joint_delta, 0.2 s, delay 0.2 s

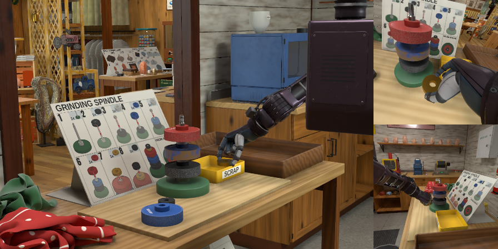R joints 80 71 -117 128 11 -45 127, 439 -196 957, 17 47 -87, 93 -36 -1, 28, tips 12 11 104, 13 66 105, 5 38 53, -9 35 47, -18 35 43. Torso joints 754. Base. Camera -282 1151 1325, 53 -83 -17, -85 -53 -2

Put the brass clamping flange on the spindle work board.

R386441494433341496625484t501515498i501484497m500500501r500500500l500500500 B500500500
